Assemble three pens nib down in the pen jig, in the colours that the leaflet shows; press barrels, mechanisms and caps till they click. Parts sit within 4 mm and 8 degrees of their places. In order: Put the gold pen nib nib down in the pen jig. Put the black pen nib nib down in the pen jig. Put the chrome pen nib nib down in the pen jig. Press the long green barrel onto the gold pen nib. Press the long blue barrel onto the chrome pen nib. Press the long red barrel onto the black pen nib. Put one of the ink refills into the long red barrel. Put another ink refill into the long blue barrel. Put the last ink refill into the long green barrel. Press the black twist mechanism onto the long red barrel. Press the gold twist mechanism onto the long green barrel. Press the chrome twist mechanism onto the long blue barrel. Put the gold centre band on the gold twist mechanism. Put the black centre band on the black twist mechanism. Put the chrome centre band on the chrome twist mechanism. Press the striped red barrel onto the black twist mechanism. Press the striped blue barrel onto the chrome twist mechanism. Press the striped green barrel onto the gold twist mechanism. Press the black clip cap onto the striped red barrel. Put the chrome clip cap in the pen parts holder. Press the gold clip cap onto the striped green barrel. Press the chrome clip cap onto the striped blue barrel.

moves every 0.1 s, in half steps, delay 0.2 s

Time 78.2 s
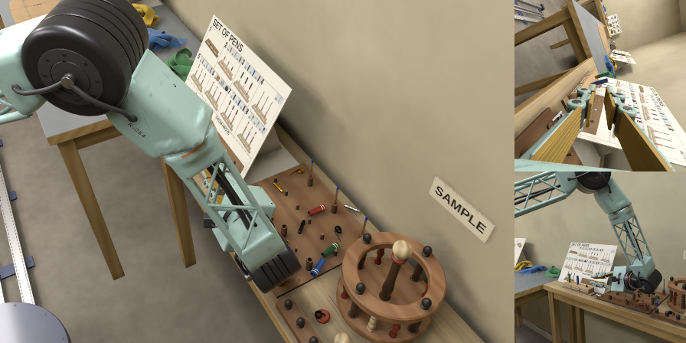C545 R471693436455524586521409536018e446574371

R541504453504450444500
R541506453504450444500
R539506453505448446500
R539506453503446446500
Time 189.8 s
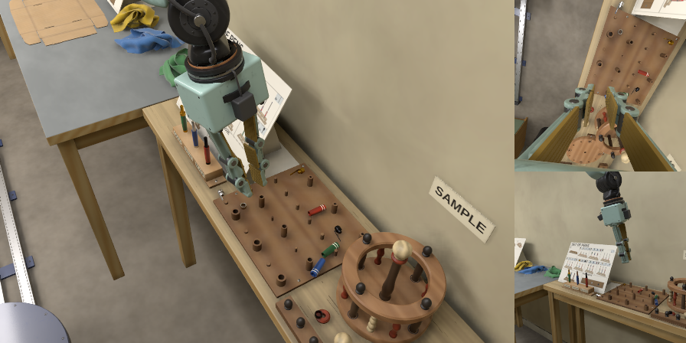C545 R497659391522597495570488571024e389499391

R577572420487468492500
R573580423487468492500
R566586427487470492500
R560596434488472489500
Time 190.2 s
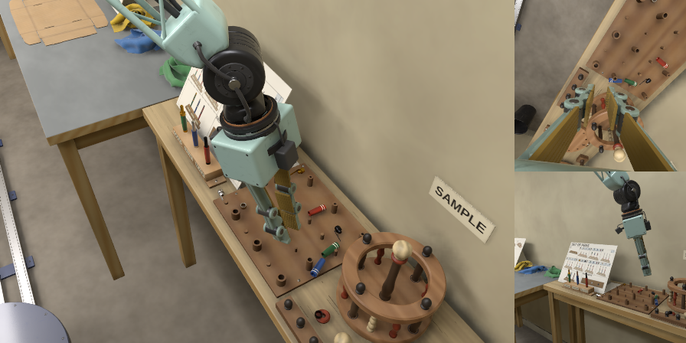C545 R513673374526596493550493586024e404511383

R552600441488474489500
R541592451489478491500
R528580463492482494500
R518556477494488494500
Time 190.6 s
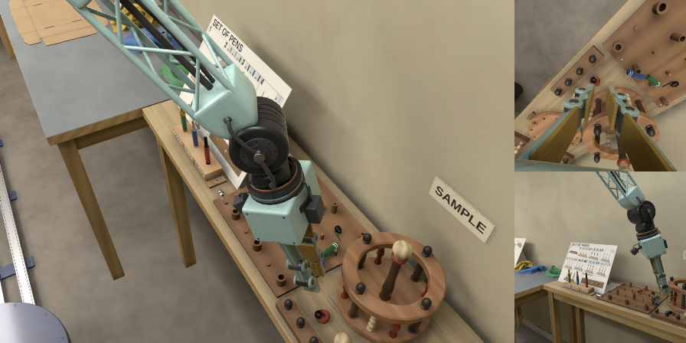C545 R524693362530595492533497595024e418526376

R512538485494492496500
R504518494
hold
hold
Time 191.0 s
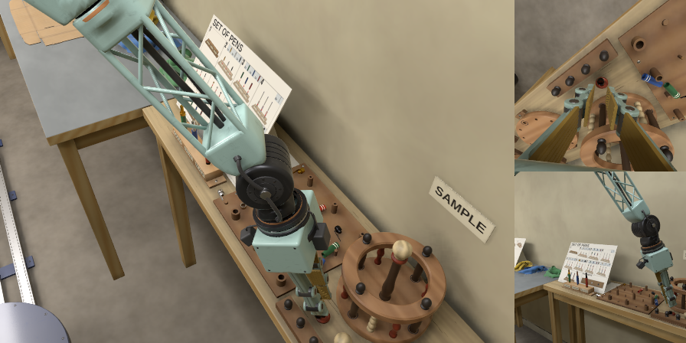C545 R526701358532594491526500597024e422532374

hold
R504516499
R506530498
R508538497
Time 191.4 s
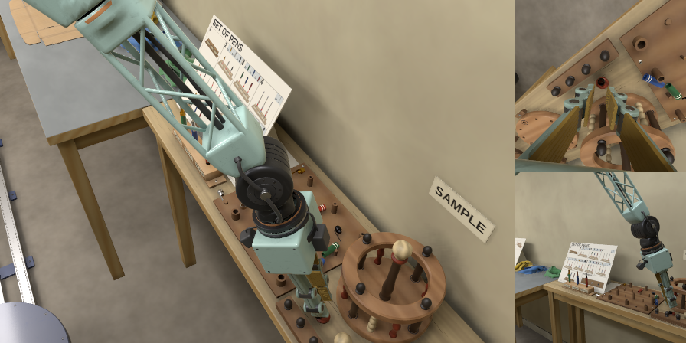C545 R526702358533594491526500597024e423533374

R506532498
R504522499
R502514499
hold
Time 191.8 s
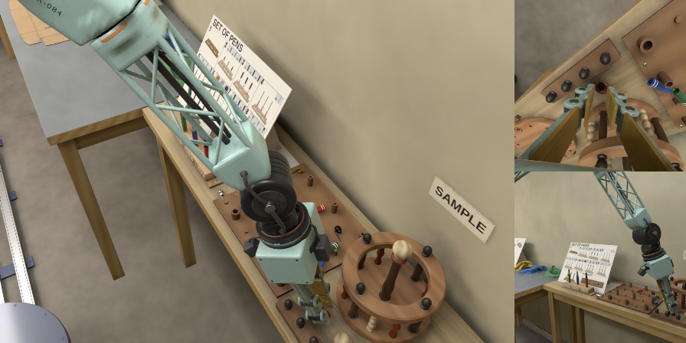C545 R528709358533594491526500596024e427537373

hold
hold
R500500500500500500476
hold
hold
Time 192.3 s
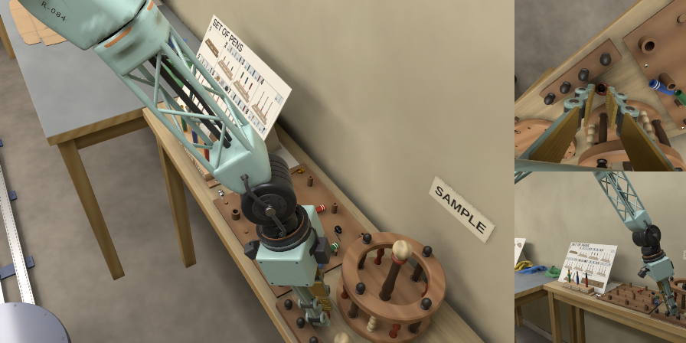C545 R528710358533594491526500596024e427538373

hold
hold
hold
hold
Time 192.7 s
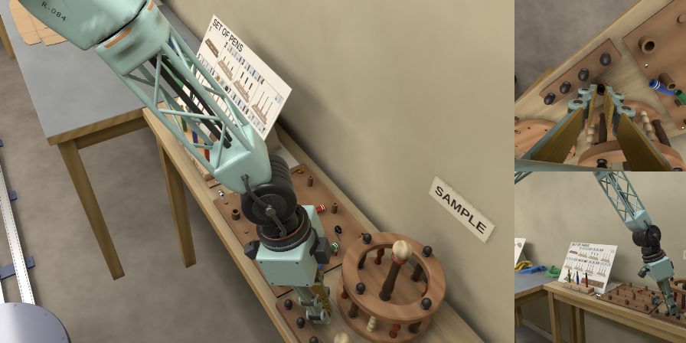C545 R528710358533594491526500596015e427538373

hold
R500492500
R500480500
R500462500
R497444505500502500500
R484424527501510502500
R466414551501520504500
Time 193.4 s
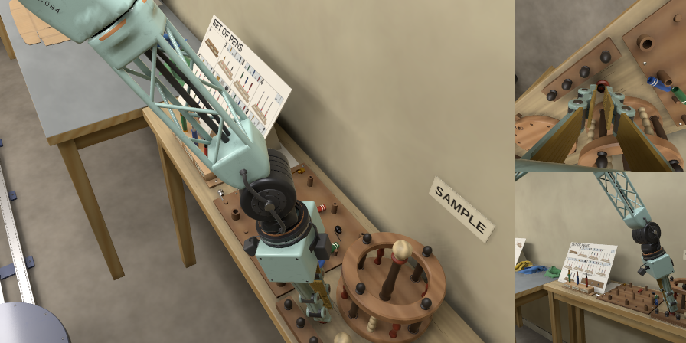C545 R528704358533594491526500596015e423533374

R453416575502528506500
R445426588502530506500
R442438597503530508500
R437450601503532508500
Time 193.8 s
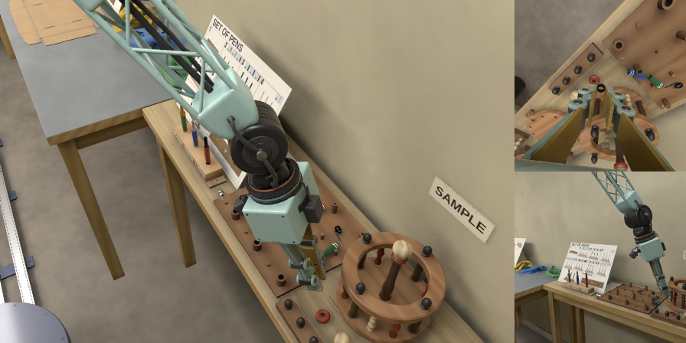C545 R520687370531594488541498591015e412519385

R434462606501532508500
R433468609500532506500
R433472609501532504500
R431480609501530504500
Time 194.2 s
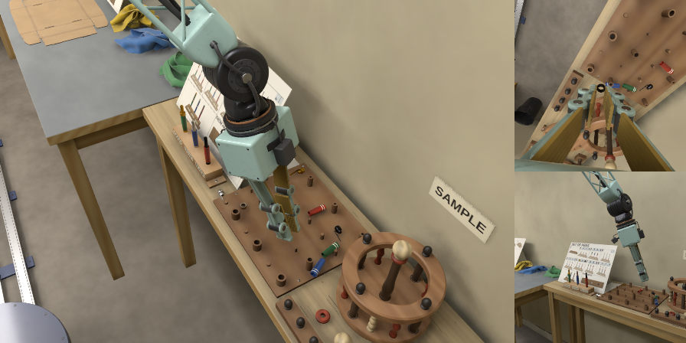C545 R507677391526595482560499580015e403511400

R432486611502530506500
R430490612500532506500
R432494611499532504500
R430498612499532504500
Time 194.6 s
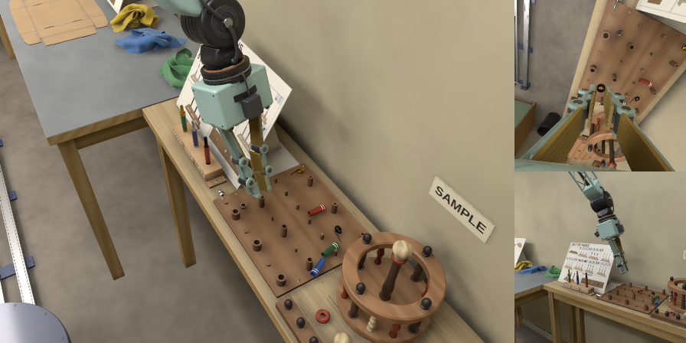C545 R493672414521595477577499564015e395507415

R432504611501534502500
R432510611499534503500
R432516611499534503500
R433522609499534503500
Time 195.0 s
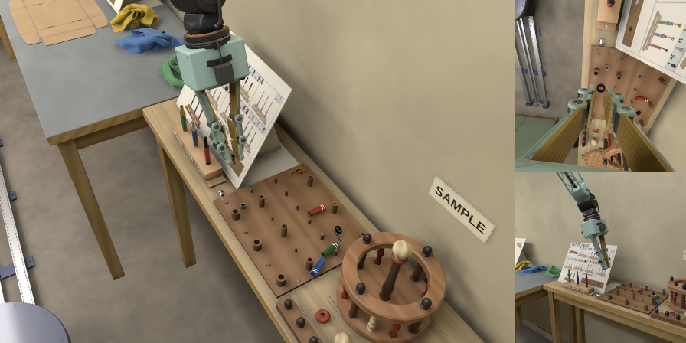C545 R478672437515595471590499544015e390507431

R442528593498532501500
R456530571498526501500
R475528540501516502500
R492522513
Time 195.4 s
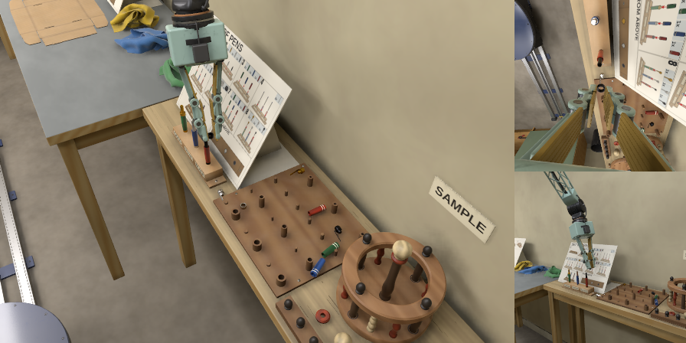C545 R466676458508594466598499522015e389513446

hold
hold
R498500501
hold
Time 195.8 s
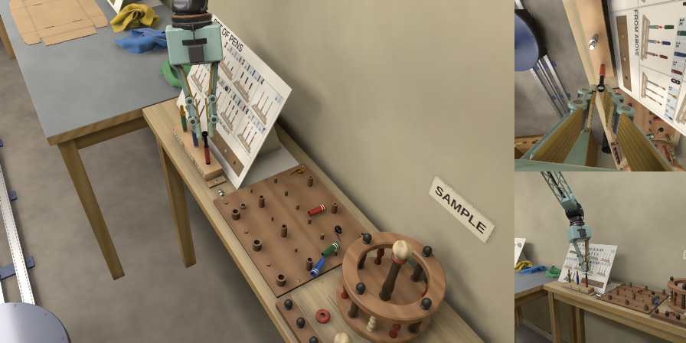C545 R464680461506594466599500517015e390514447

hold
hold
R500516500
R501532502497500499500
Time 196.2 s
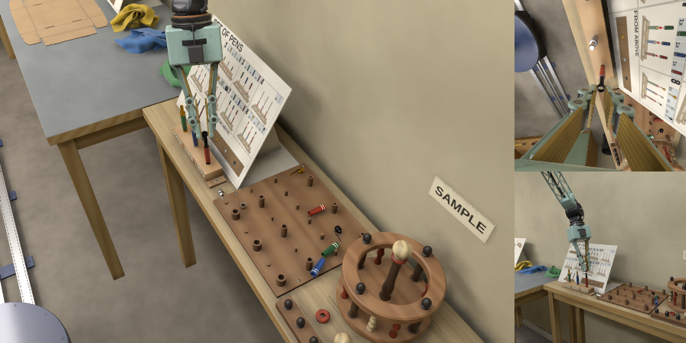C545 R463680462506594466599500517015e390514447

R503540501
R500538500
R500524500
R500514500502500499500
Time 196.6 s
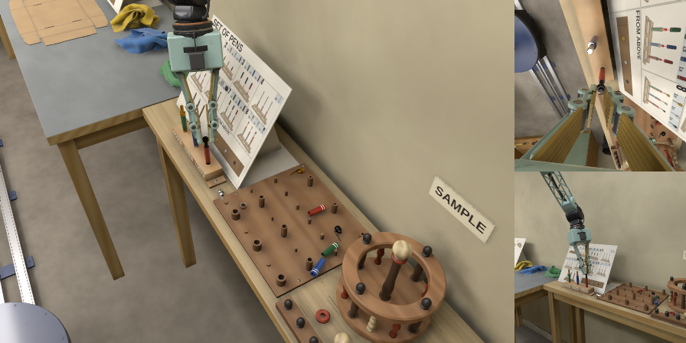C545 R464686462506593465599500517015e393519450

hold
hold
hold
R500500500500500500510
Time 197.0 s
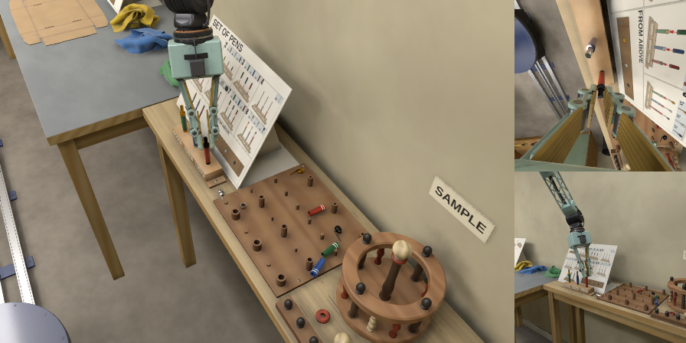C545 R464689462506594465599500517015e394519450

R500500500500500500508
hold
hold
hold
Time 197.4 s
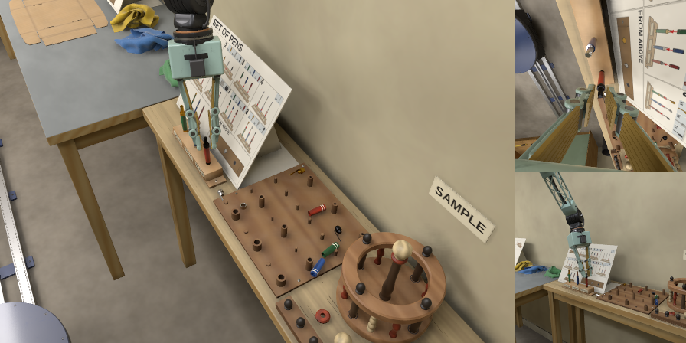C545 R464689462506594466599500517024e394519450

hold
R499492503
R499480504
R503446501501492504500
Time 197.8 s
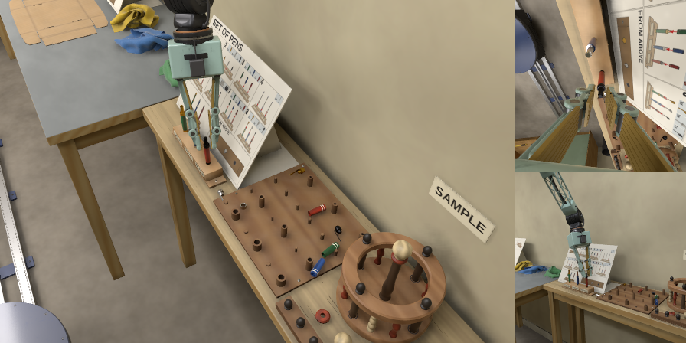C545 R464688462506594466599500517023e394519450

R507416496503482508503
R513388489506472511500
R518382484507466515500
R525390473506456517500
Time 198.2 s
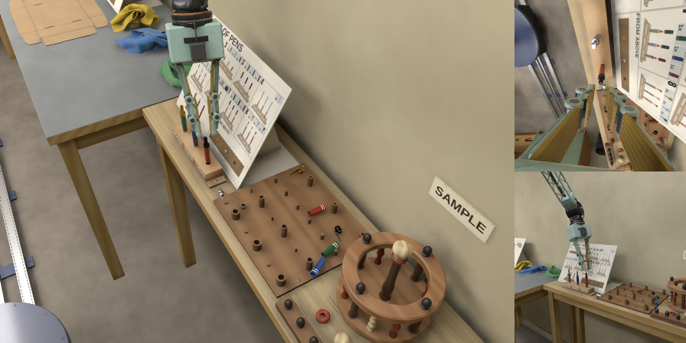C545 R465672461507595468596503529025e387510443

R528404465506448519500
R533430460508444518500
R536456456510444518500
R538480456509444516500
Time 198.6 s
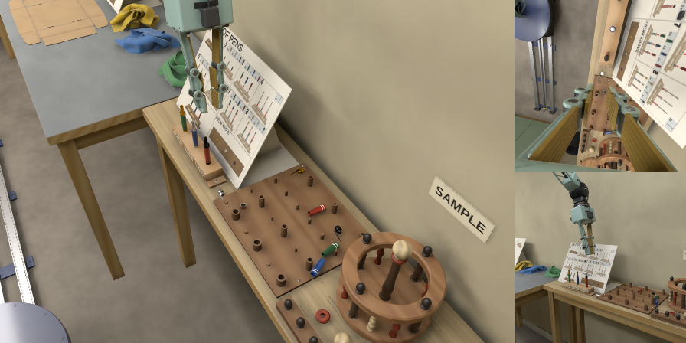C545 R470651454505597476578511562026e381501431

R538506456509442514500
R535528454508442512500
R537552454509442509500
R537576454511442507500
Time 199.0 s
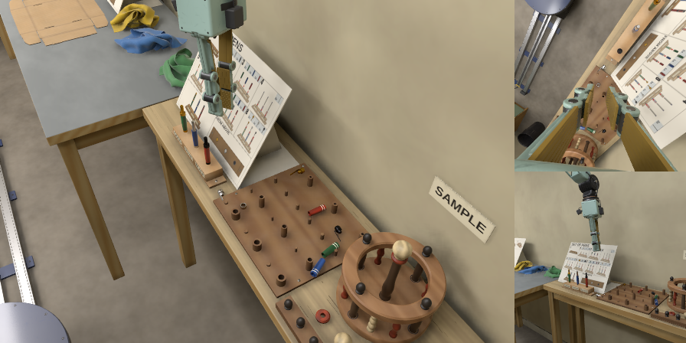C545 R478652445502599485544513589026e385501422

R534598455511444507500
R529612461510448505500
R525618468509456501500
R519622475508464499500
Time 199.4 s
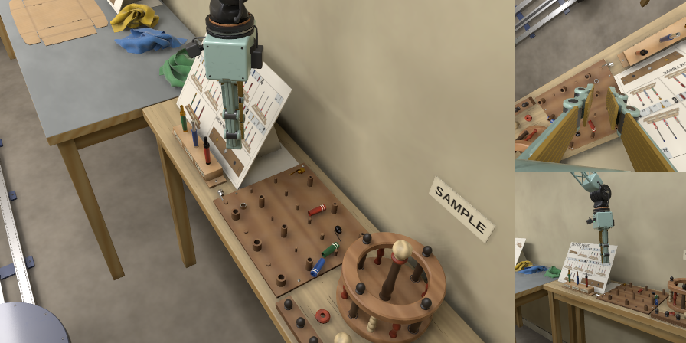C545 R485671436500600493503507600026e399510417

R515618480508470499500
R510604486506476498500
R508580491505482496500
R503554497503490497500
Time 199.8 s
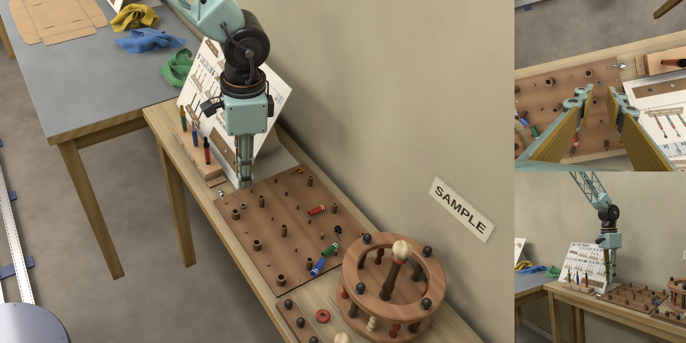C545 R489695431498600498480501598026e413523414

R501530497501494497500
hold
hold
hold
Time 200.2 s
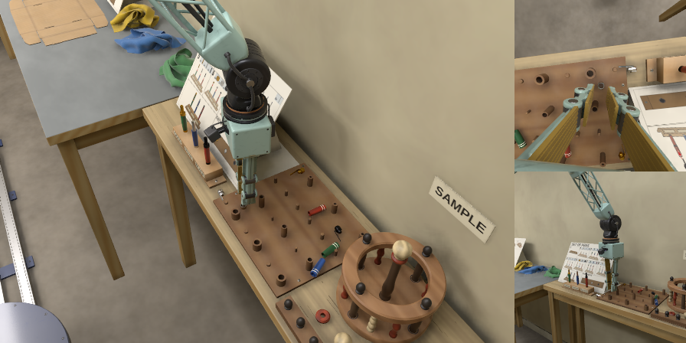C545 R489703431499600500474500597026e417528414

hold
R500516500
R500530500
R502538499
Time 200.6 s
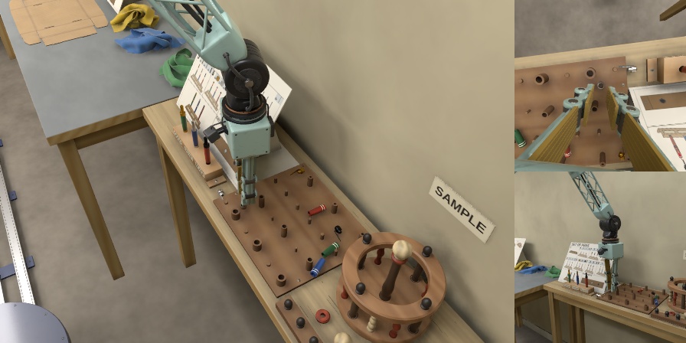C545 R489704431500600500474500597026e417528414

R500532500
R500522500
R500514500
R500504500
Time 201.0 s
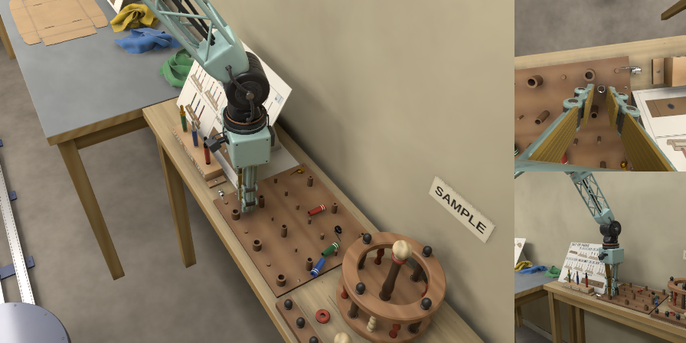C545 R489711431499600500474500597026e420532415

hold
hold
R500502500500500500474
hold
hold
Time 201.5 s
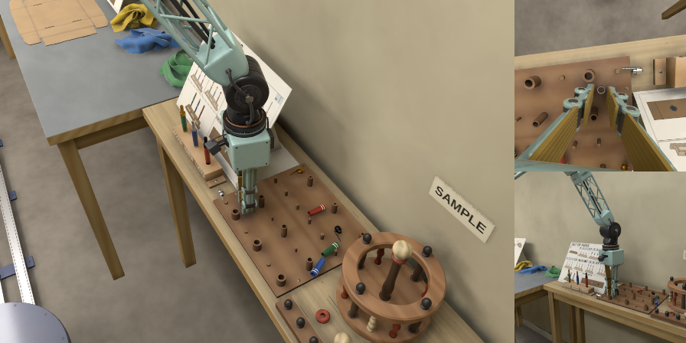C545 R489711431500600500474500597026e420532415

hold
hold
hold
hold
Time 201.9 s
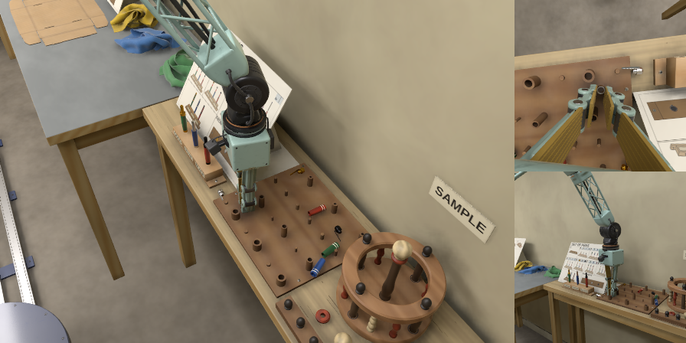C545 R489712431500600500474500597015e420533415

hold
R500492500
R500480500
R500462500
R499446503500502500500
R490422514500512500500
R480402528500524500500
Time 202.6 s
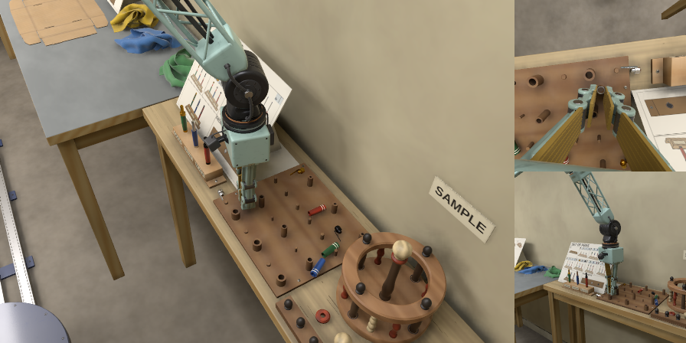C545 R489706431500600500474500597015e417528415

R465398546501536502500
R455408561499544504500
R445422575499550504500
R438436586501554504500
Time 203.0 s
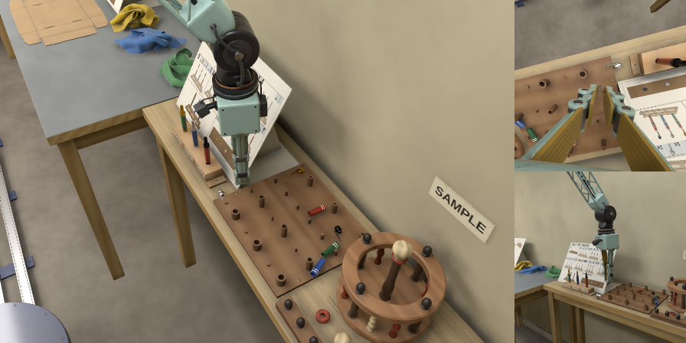C545 R484686438502600500495500600015e403514417

R432456592501558504500
R427474598501562504500
R426496600501564504500
R427512596503564503500
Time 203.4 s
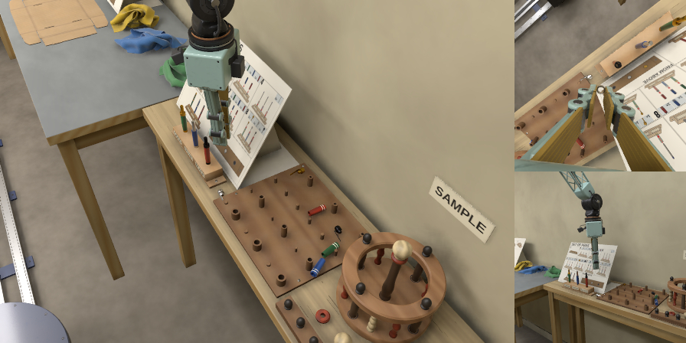C545 R471674456502600499536500593015e390506427

R440530581503556503500
R457538561503546503500
R475536533503526503500
R491524509
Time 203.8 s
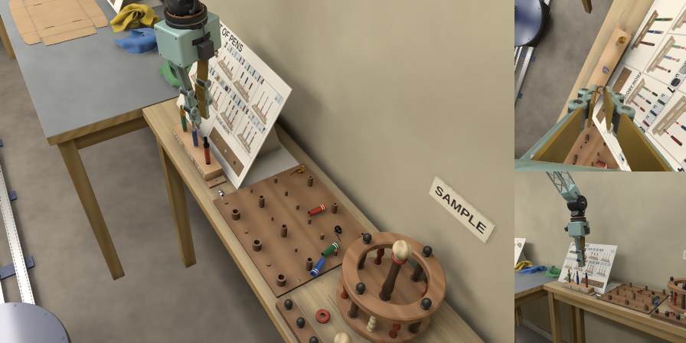C545 R458676474501600499572500570015e386507438

R498510501
hold
R500502500
hold
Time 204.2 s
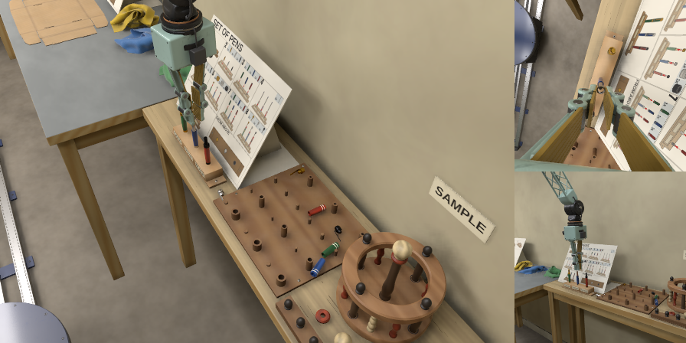C545 R456681477500600500577500564015e387508439

R500504500
R500516500
R499530498
R499540498
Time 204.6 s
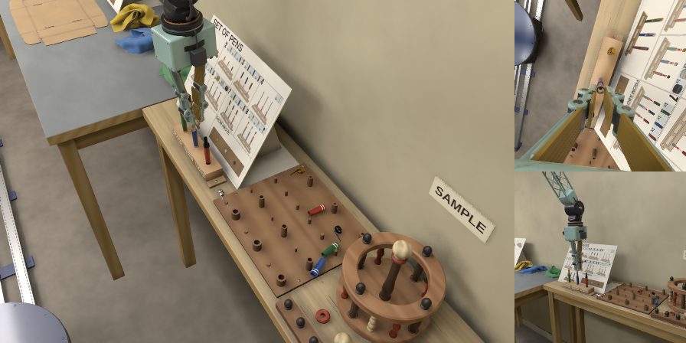C545 R456682477500600500577500564015e388509439

R500538500
R500526500
R500514500
hold
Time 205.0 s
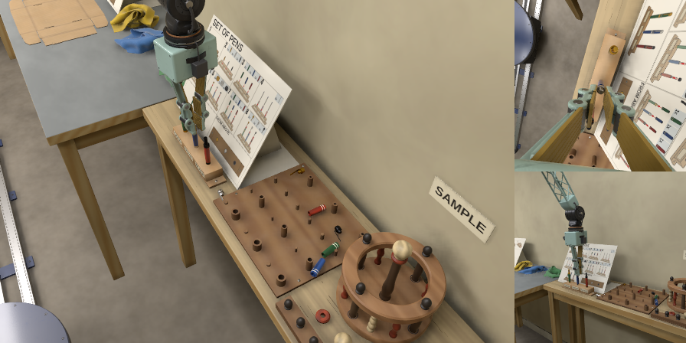C545 R456690477500600500577501564015e392513441

R500500500
hold
hold
R500500500500500500510
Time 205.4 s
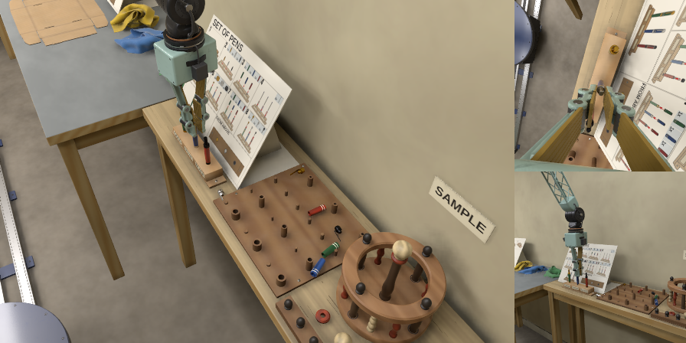C545 R456690477500600500577500564015e392513441

R500500500500500500509
hold
hold
hold
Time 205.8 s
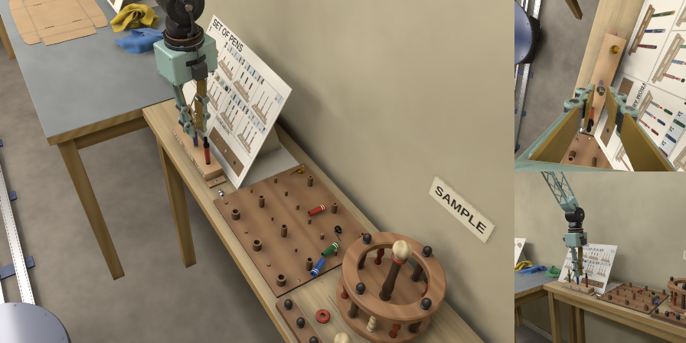C545 R456690477500600500577500564024e392513441

hold
R500492500
R503480497
R517458482502490499500
R536442463503478497503
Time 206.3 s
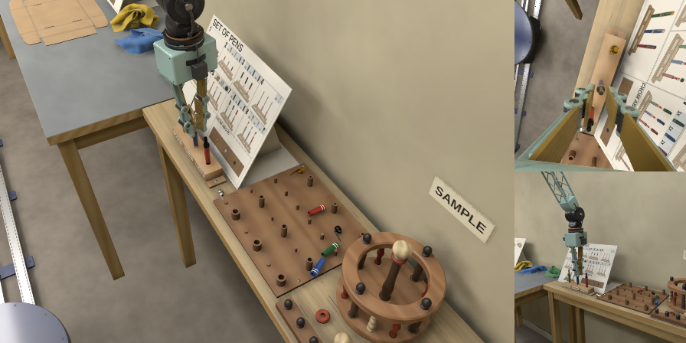C545 R456688476500600500577500564024e391512440

R556436441503468495500
R569442429502462493500
R580456418502460493500
R583468413501458491500
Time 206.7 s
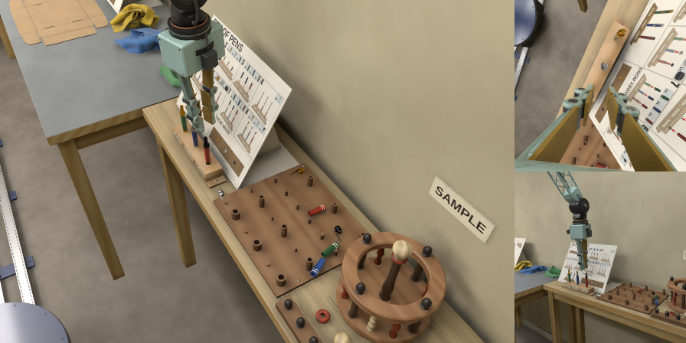C545 R466676466504600503561496579027e389506430

R587484412499456490500
R585496415498456488500
R590506415498456488500
R591514417497456486500
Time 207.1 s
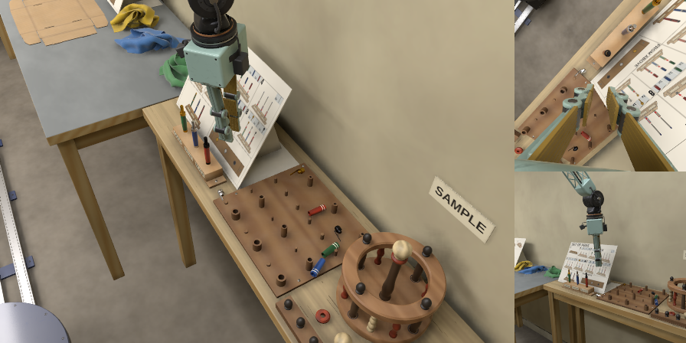C545 R484671447508600506532492594027e394507417

R592528423497456486500
R594538429495454485500
R595552437494454483500
R593564450494456483500
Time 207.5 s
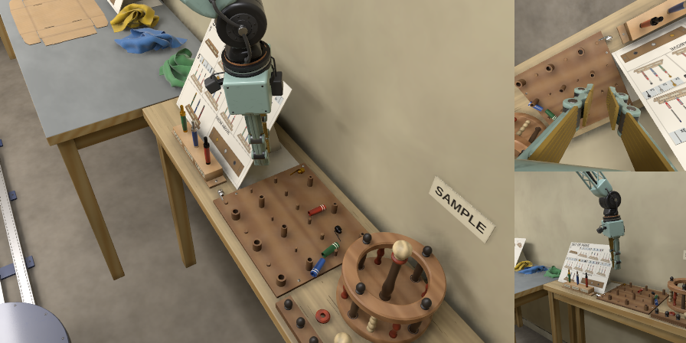C545 R503676431513599509498492600027e405514407

R590574466494458483500
R583582483495460485500
R568580501495468485500
R552572512497476486500
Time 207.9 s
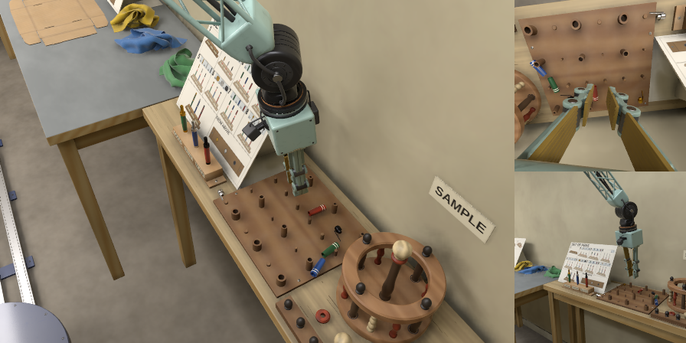C545 R522690422517598511466496594027e420529402

R533550516498486488500
R519532513499492492500
R507514508
R501506504
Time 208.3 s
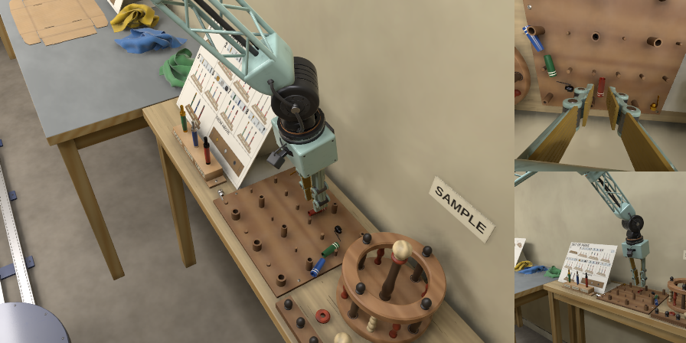C545 R530701425521597512453499588027e427539404

hold
hold
R503516501
R503530503
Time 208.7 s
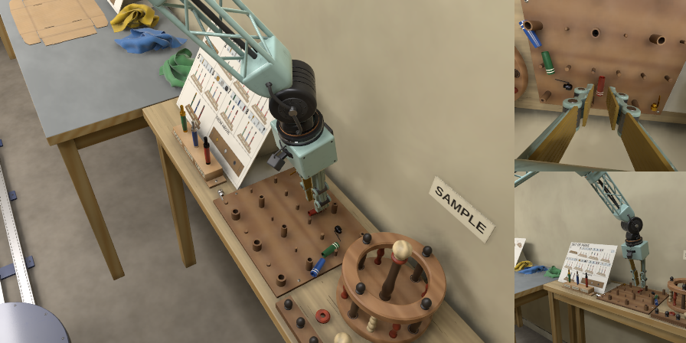C545 R531702425522597512453500588027e427539404

R504538505
R503532503499500498500
R503522501
R503516501
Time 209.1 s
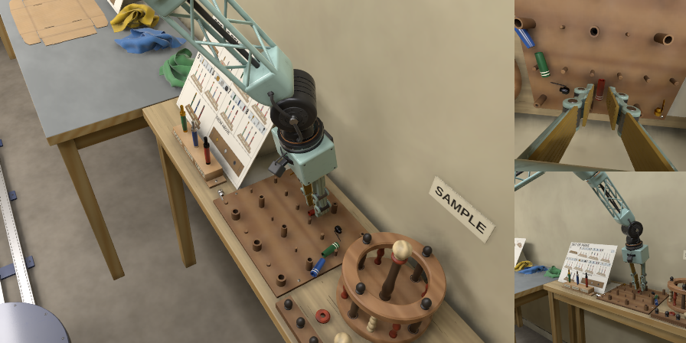C545 R531709426523597512453500588027e430543405

hold
hold
R500500500500500500473
hold
hold
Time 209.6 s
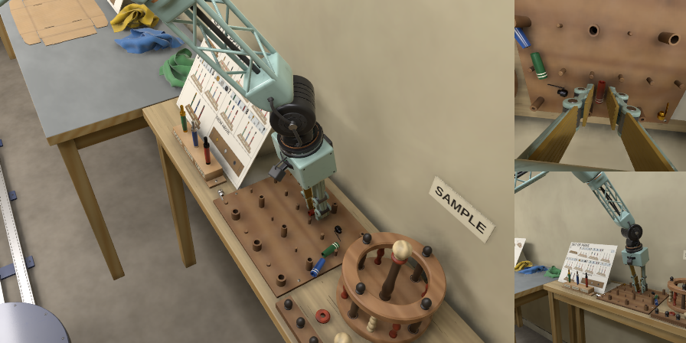C545 R532711426523597512453500589027e431544405

hold
hold
hold
hold
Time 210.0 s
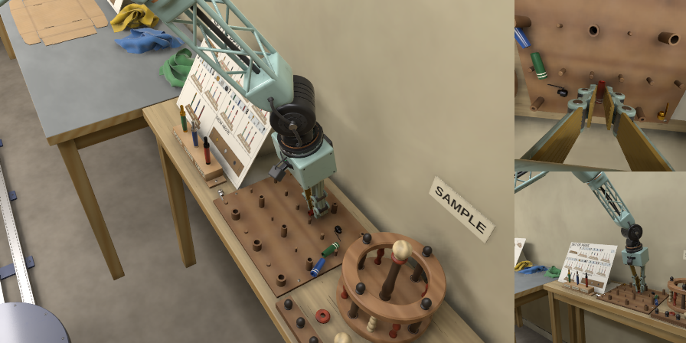C545 R532711426523597512453500589015e431544405

hold
R500492500
R500482500
R498462501
R496446501503504501500
R480422509517524501500
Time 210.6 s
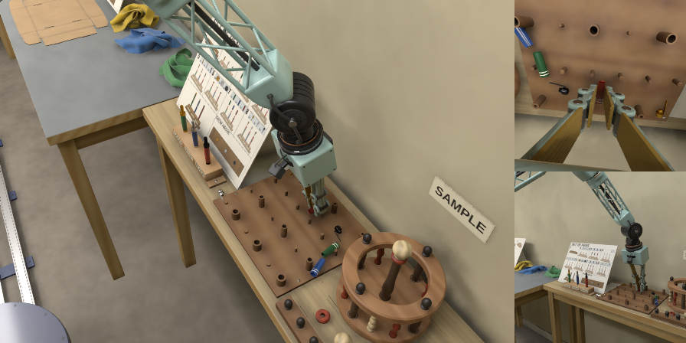C545 R532707426523597512453500589015e429542405

R463410516533542504500
R450416521540548506500
R449434523543548509500
R447450526544546513500
